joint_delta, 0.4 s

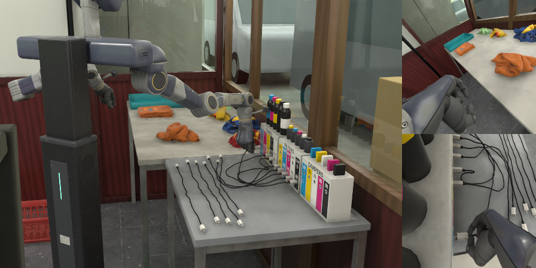R joints 16 67 -22 15 10 -86 169, 643 -385 32, 51 -11 -85, -86 -11 -50, 0, tips 12 40 106, 19 52 108, 6 46 62, -10 44 56, -22 42 50. L joints 79 69 -88 123 44 -75 72, 451 267 195, 11 -23 -97, -91 -42 0, 7, tips 18 -31 106, 18 -63 108, 7 -44 74, -10 -40 66, -21 -40 59. Torso joints 607. Base. Camera -1259 -1146 692, 84 46 -28, 48 -88 0

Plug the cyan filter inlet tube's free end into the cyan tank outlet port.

R508497497524494486505501t509524481i506477480m500500499r500500500l500500500 L499500500500499500501499t500501500i500500501m500500499r500500500l500500500 B500500500
